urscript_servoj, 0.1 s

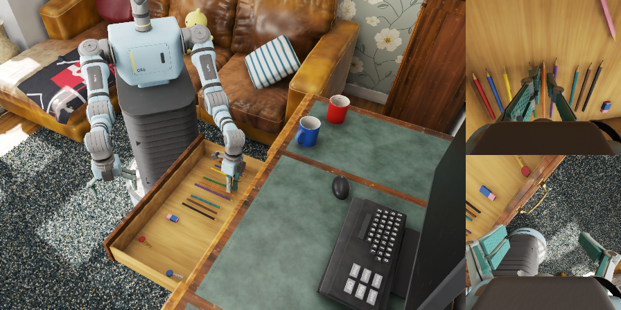R joints 69 0 45 0 -115 0, 553 -212 156, 0 0 -100, 0 -100 0, 120. L joints 55 1 47 6 -96 46, 560 196 39, 10 -10 -99, 71 -69 14, 12. Torso joints 167. Camera 1423 -44 1139, -67 19 -72, 28 96 0
servoj([1.2116, -0.0004, 0.7912, -0.0005, -2.0037, 0.0003]) # right
rq_move(0) # right
servoj([0.9657, 0.0138, 0.8162, 0.1092, -1.6769, 0.8060]) # left
rq_move(229) # left
set_torso([0.167])

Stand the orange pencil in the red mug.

servoj([1.2102, -0.0004, 0.7933, -0.0004, -2.0043, 0.0003]) # right
servoj([0.9661, 0.0080, 0.7375, 0.1047, -1.5980, 0.8014]) # left
